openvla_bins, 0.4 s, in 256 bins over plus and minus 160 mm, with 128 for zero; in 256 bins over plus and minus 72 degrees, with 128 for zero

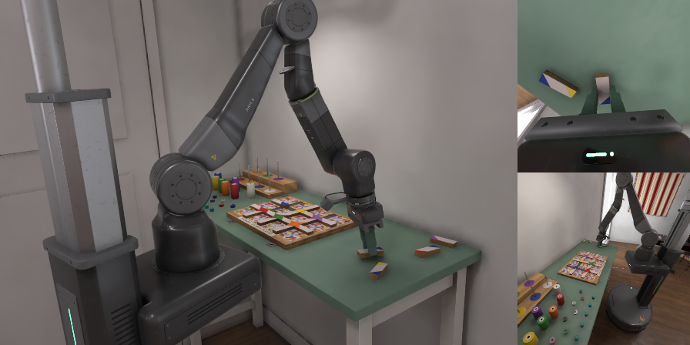R 282 192 1034, 23 94 26, -15 -23 96, 21. Base. Camera 478, -6 -97 -24

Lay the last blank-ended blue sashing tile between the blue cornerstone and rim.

106 91 179 129 175 140 0 128 128 128
